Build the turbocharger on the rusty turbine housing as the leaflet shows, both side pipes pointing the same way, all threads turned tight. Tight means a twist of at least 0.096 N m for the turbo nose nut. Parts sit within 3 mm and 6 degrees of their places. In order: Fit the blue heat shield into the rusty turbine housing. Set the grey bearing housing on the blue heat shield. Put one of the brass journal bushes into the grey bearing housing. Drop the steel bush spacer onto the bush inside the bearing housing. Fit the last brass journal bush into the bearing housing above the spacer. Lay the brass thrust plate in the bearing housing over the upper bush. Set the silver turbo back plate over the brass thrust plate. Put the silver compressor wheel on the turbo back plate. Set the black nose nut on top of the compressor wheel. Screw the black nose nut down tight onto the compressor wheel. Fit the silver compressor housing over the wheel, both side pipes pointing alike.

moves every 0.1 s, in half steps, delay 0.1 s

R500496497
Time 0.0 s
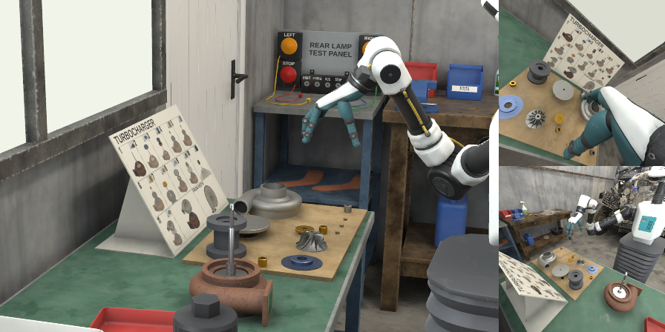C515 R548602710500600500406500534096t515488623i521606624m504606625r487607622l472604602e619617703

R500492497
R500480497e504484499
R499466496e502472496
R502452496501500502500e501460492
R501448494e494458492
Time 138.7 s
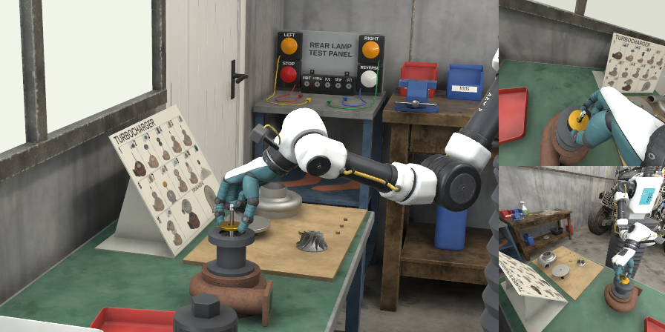C515 R495623620477594474427500568026t515518625i515572625m507545563r489542556l478542551e599604634

Rt500499500i500501500
Rt500497500i500503500
Rt500495500i500505500
Rt500495500i500506500m500499505r500500503l500498504
Rt500497500m500499506r500499504l500499503
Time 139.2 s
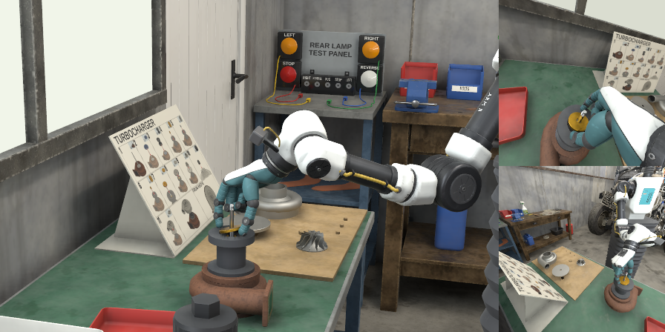C515 R495624620477594474427500568032t515514625i515577625m507545563r489542556l478542551e599604634

Rm500500506r500498507l501498506
Rm500500506r500500504l501499503
Rt500501500m500500505r500500504l500500503
Rm500500504l500500502
Rr500500502
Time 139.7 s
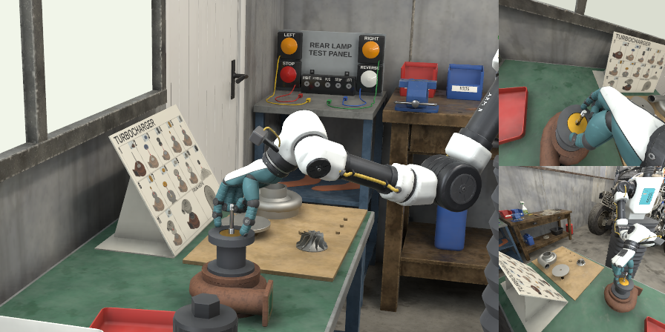C515 R495624620477594474427500568034t515512625i515580625m507544573r490541563l478540557e599604634

Rr500500502
Rl501500501
R505482502500498500500r500499501
R509454505500494500500
R514430512500490500500l500500501
R519420520500484500500
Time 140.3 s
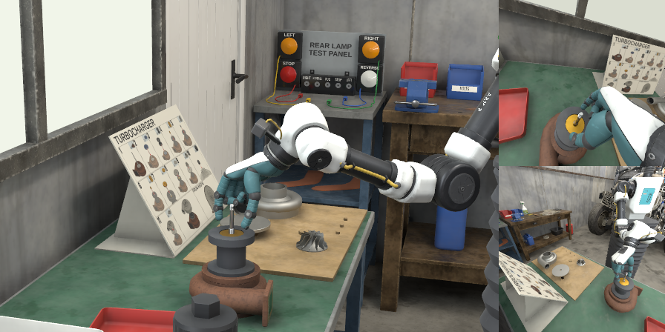C515 R496618621477594474425500566034t515513625i515580625m506544574r490540566l479539559e598604634

R521430524500484500500
R517444519500486500500
R511464510500490500500
R508480503
hold
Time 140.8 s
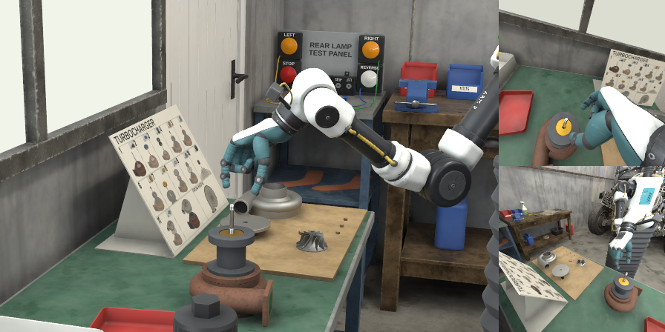C515 R499605625480594471418501557034t515513625i515580625m506544574r490540566l478539560e595604639

hold
R502498499
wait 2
Rt500499500i500503500m500500501
Rt500487500i501516498m499504511r500500506l501499501
Rt500469496i503534492m498526535r499507527l501500516
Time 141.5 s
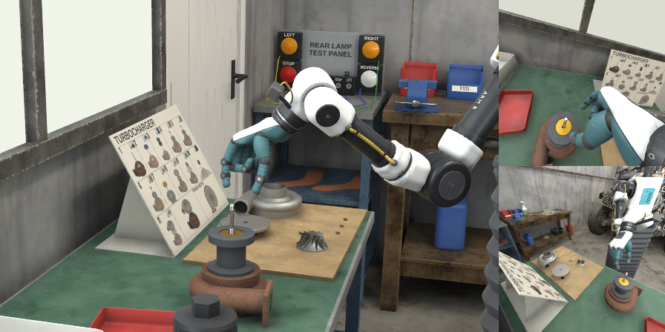C515 R499605625481594471418501557034t515513625i515581625m506544574r490540566l478539560e595604640

Rt501458486i506541484m497564538r495546548l497520540
Rt501465483i505529487m499578521r495575537l492562538
Rt499480485i504518489m500557501r495580510l489583508
Rt500492493m500526494r502545493l492562488
Rt500497497m500511496r504516494l499526484
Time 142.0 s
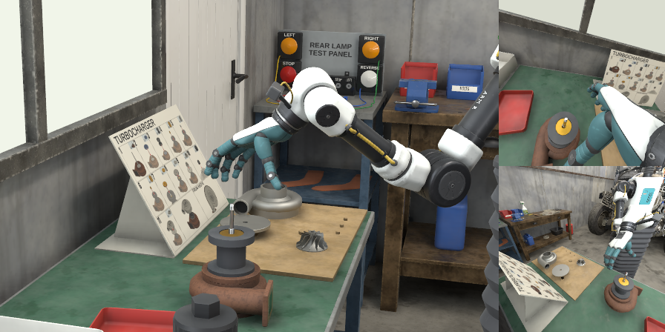C515 R499605625481594471418501557096t515466608i521627609m504623611r484618611l470609598e595604640

Rm500506497r503508495l501508491
R503502512502500499500t500504504i500495505m500496504r501499503l503499501
R502512536504498498500m500495504
R502524566506496498500t500505504i500494505m500495504
R503532588507496497500i500498501m500499500
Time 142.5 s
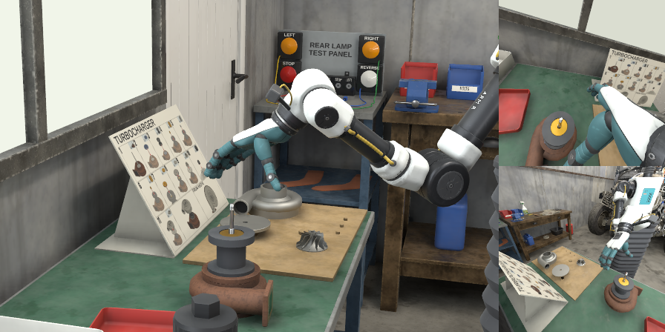C515 R499607630482594472417500556096t515467611i521625612m504625613r488624610l471620590e595604643

R505536598509496496500t500504502i500497501m500499500
R504536601509494496500t500501501i500499501m500501500
R504536601509494496500t500501500i500497502m500499501
R503536599510494498500t500503502i500496503m500498502
R504538601510494498500t500499500i500499500m501500500
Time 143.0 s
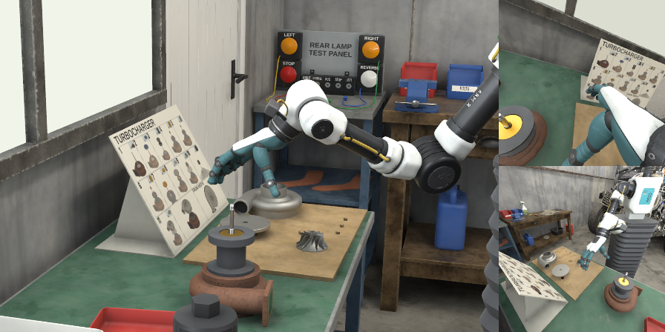C515 R500617656486597479415499552096t515471612i521621614m504624614r488623611l471619590e598605670

R502538601509494496500t500501501i500499500m500500499
R502538601509496496500t500499499i500503498m500500501
R502538601509496496500i500501500m500499501
R502540601510496498500t500504502i500498501m500498501
R502538601510494498500t500506503i500496502m500497500
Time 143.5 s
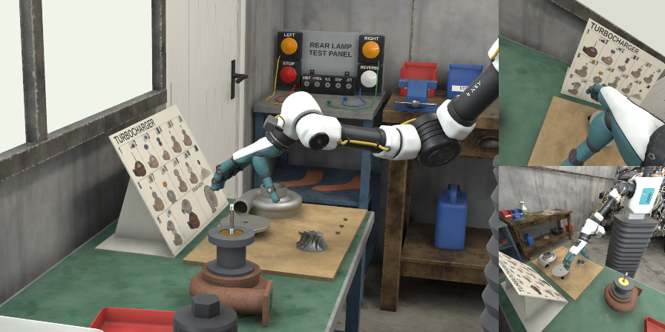C515 R500628682490599486412498548096t515471613i521621614m504623615r488623611l471619590e604596695

R503538599510494498500m500498501
R502536597509496496500
R502534591509496496500
R502528580508496499500
R503522562506496499500t499500500
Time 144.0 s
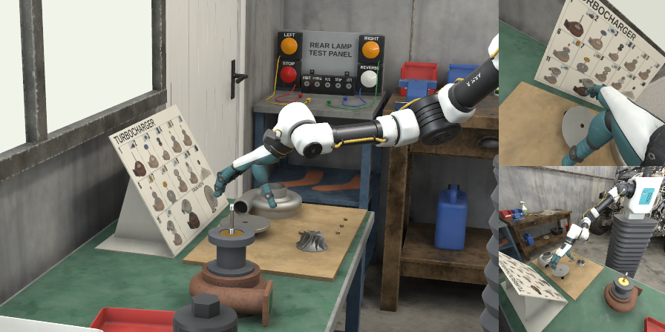C515 R500638706494600493410497544096t516477616i521618616m504621615r487623611l471619590e607588707

R502516545506498498500t499493497i500504498m500502499
R501508528t500494497
Ri500504498
Rt500498499
hold
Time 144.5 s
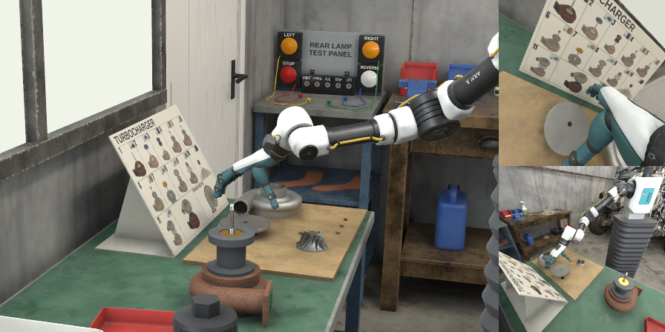C515 R500642717495600496409497542096t515472614i521622614m504622615r487623611l471619590e606586709

hold
hold
hold
hold
R501496497
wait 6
R501516491
R500534485
R499544483
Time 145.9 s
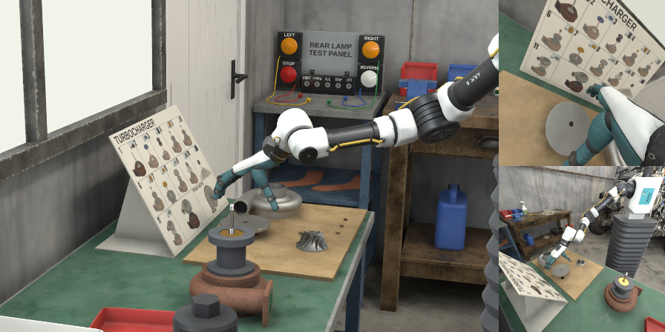C515 R500644716495600496409497542096t515471613i521622613m504623615r487623611l471619590e606587708

R500538489501500502500
R501534493
R501528497
R502524499
R504522498
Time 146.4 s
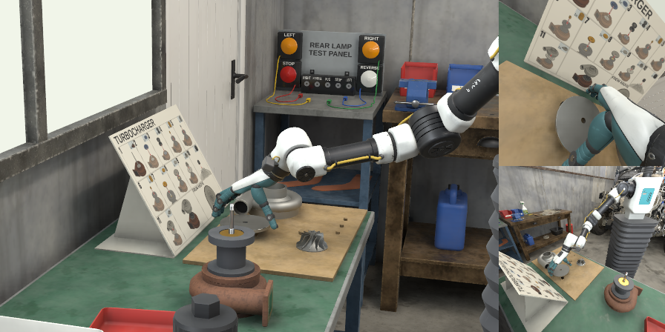C515 R500654714495600496409497542096t515471613i521622613m504623615r487623611l471619590e605593700

hold
R501502497
hold
Rt500505503i500495504m500496504r500494504l501495505
hold
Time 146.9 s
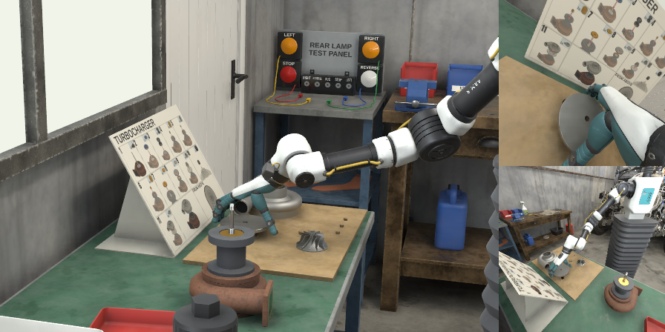C515 R500657714494600497409496542096t515471613i521622613m504623615r487623611l471619591e605594698

Ri500495504m500495504r500495504l501495504
Ri500494504m500494504r500495503l500495504
Rt500501501i500494504m500494504r500495503l500495504
Rt500502501i500493504m500494503r500495503l500495504
Rt500504502i500499500m500494503r500496503l500495503
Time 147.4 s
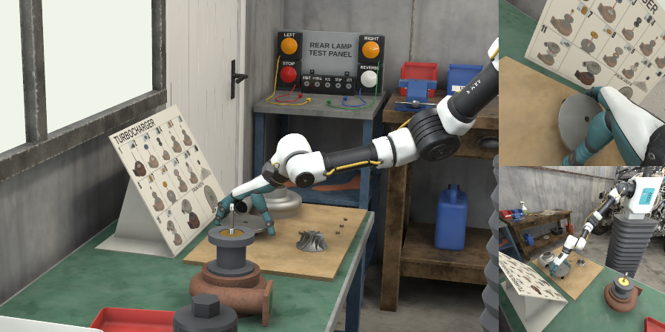C515 R500657714494600497409496542096t515477617i521614620m504614622r488614617l472610598e605594698

Rt500505502m500494503r500496503l500493505
Rt500499500m500495503r500495503l500495503
Rt500503501i500496502m500499500r500495502l500498501
Rt500512504i499491504m500496500
Rt500523506i499486505m500494500r500496501
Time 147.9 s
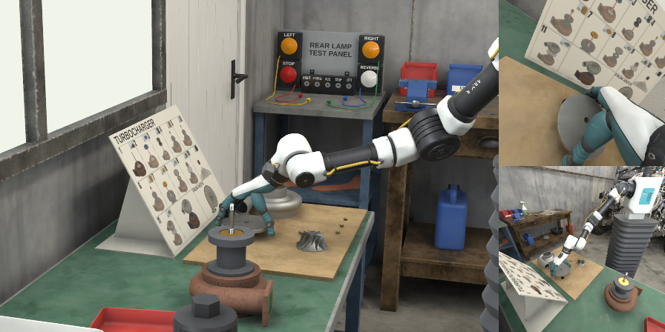C515 R500657714494600497409496542096t515478618i521613620m504609625r488609621l472603603e605594698

Rt500524505i499486504m500493500r500496501
Rt498521504m500491501r501494501
Rt496518503i499483505
Rt495517503m501489502
Rr502494502
R502492499
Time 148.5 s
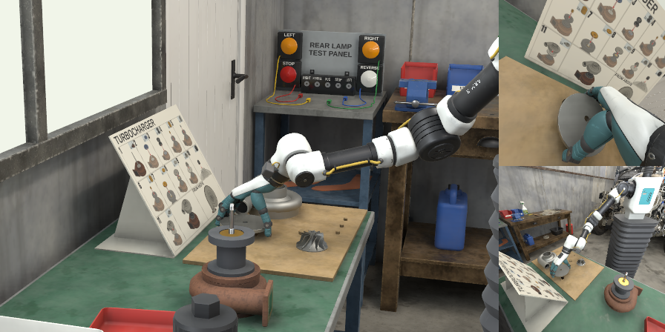C515 R500657714495600496409497542096t517485621i521613620m504611623r487610620l472604602e605594698

R502470499t494517503
R500444496
R499424478503494501500
R499420457500490500500
R496430430500484500500
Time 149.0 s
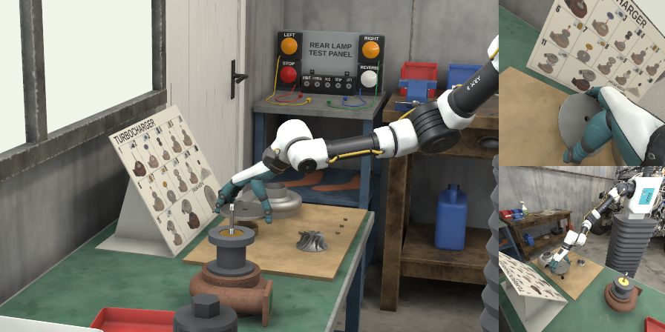C515 R500647711494600497408496540096t515485621i521613620m504611623r487610620l472604602e606591703

R491440408500478500500t496516503m501488502r502492502
R490450395500474500500
R487452394500474500500
R490452395500476500500
R489450394500476500500
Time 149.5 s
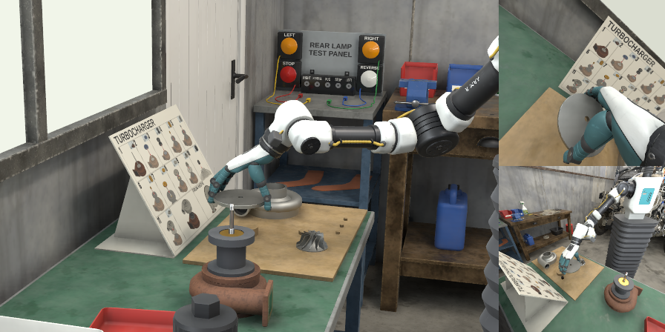C515 R497634691495600496403496524096t514484621i522613620m504611623r488610620l472604602e604592700

R492452395500476500500
R490452395500474500500
R492452395500474500500t496515503
R490452395500476500500
R492452395500476500500
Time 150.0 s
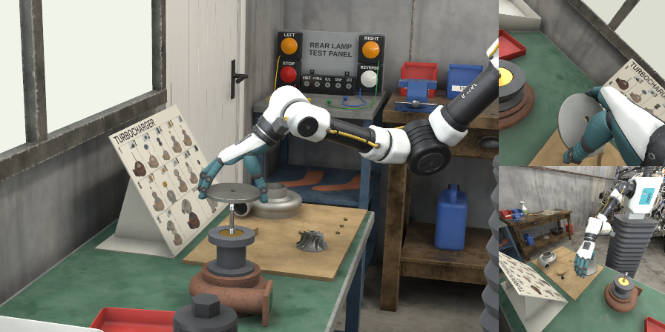C515 R494622661496600495400496500096t514484621i522613620m504611623r488610620l472604602e597598683

R491454399500476500500
R492458410498478501500
R494464426498482501500
R498470444500486500500
R500478459500490500500
